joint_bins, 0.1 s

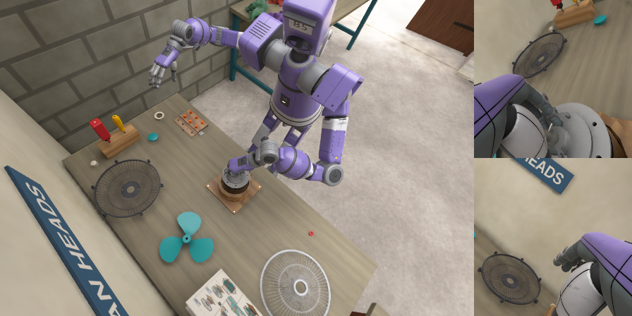R joints -5 65 47 123 80 -60 1, 431 -384 342, 37 10 -92, 89 24 38, 96, tips 15 -12 123, 21 106 124, 4 106 125, -13 107 122. L joints 50 36 -37 121 46 -80 9, 444 78 161, 2 1 -100, -73 69 -1, 26, tips 14 -25 124, 24 -66 126, 5 -66 125, -10 -43 56. Torso joints 484. Base. Camera 804 340 1040, -41 -31 -86, -70 71 8

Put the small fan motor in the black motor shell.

128 128 128 128 128 128 128 255 128 128 128 128 128 128 128 128 128 128 128 128 128 128 128 128 128 128 128 29 128 128 128 128 128 128 128 128 128 128 128 128 128 128 128 128
